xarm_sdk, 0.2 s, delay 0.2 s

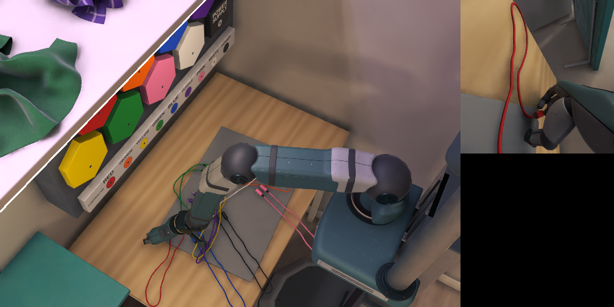R 621 226 7, 41 -27 -87, 55 83 0, 14, tips 17 27 106, 17 67 108, 6 44 74. Base. Camera 95 681 1493, 27 -48 -83, -86 -51 1
arm.set_servo_cartesian([621.0, 225.7, 6.6, 180.0, 29.7, 146.4])
arm.set_gripper_position(120)
arm.move_thumb(16.7, 27.0, 106.1)
arm.move_index(17.3, 67.5, 107.6)
arm.move_middle(5.8, 43.6, 73.7)
base.move(0.0, 0.0, 0.0)

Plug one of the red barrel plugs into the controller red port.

arm.set_servo_cartesian([629.0, 225.9, 6.4, 180.0, 29.8, 146.3])
arm.set_gripper_position(83)
arm.move_thumb(17.7, 32.0, 106.0)
arm.move_index(17.3, 62.5, 107.6)
arm.move_middle(5.7, 43.7, 73.9)
base.move(-0.2, 0.0, 0.0)
